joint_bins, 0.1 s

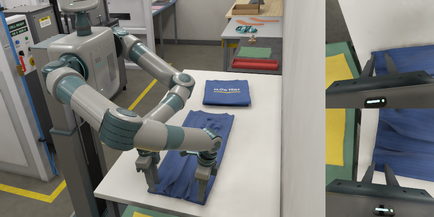R joints 89 36 -118 90 -86 65 -128, 607 -247 841, -11 0 -99, 0 100 0, 34. L joints 68 -16 -99 87 -117 88 106, 412 -244 838, 10 0 -99, 0 100 0, 36. Torso joints 771. Base. Camera 795 -1055 1687, -32 81 -49, 94 33 -7

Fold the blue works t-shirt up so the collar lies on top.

127 128 128 127 128 128 128 68 127 128 128 128 128 128 128 72 128 128 128 128
